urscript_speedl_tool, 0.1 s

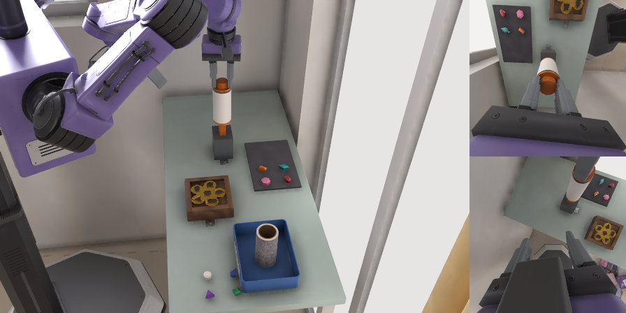R -206 708 1106, 38 87 33, 65 0 -76, 68. L -28 734 1122, 0 100 0, -100 0 2, 30. Base. Camera 980, 0 66 75, 100 -1 0

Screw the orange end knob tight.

speedl(in_tool([0.000, 0.000, 0.000, 0.00, 0.00, 0.00]), a=5) # right
rq_move(71) # right
speedl(in_tool([0.000, 0.000, 0.000, 0.04, -0.01, 2.03]), a=5) # left
rq_move(255) # left
set_base([0.000, 0.000, 0.00])
